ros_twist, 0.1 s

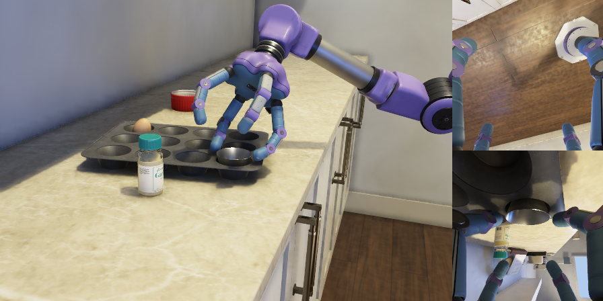R 707 -260 88, 44 60 -67, -29 80 52, 107, tips 0 -65 179, 64 1 179, 0 61 178, -61 0 178. L 444 406 285, 0 0 -100, 0 -100 0, 195, tips 0 110 179, 110 0 179, 0 -110 179, -110 0 179. Camera 817 638 356, -11 -94 -31, -99 10 4

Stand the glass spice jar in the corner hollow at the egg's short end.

right_twist: {linear: {x: 0.000, y: 0.000, z: 0.000}, angular: {x: 0.00, y: 0.00, z: 0.00}}
right_gripper: {position: 0.108}
right_thumb: {thumb_x: 0.000, thumb_y: 0.000, thumb_z: 0.000}
right_index: {index_x: 0.000, index_y: 0.000, index_z: 0.000}
right_middle: {middle_x: 0.000, middle_y: 0.000, middle_z: 0.000}
right_ring: {ring_x: 0.000, ring_y: 0.000, ring_z: 0.000}
left_twist: {linear: {x: 0.000, y: 0.000, z: 0.000}, angular: {x: 0.00, y: 0.00, z: 0.00}}
left_gripper: {position: 0.195}
left_thumb: {thumb_x: 0.000, thumb_y: 0.000, thumb_z: 0.000}
left_index: {index_x: 0.000, index_y: 0.000, index_z: 0.000}
left_middle: {middle_x: 0.000, middle_y: 0.000, middle_z: 0.000}
left_ring: {ring_x: 0.000, ring_y: 0.000, ring_z: 0.000}
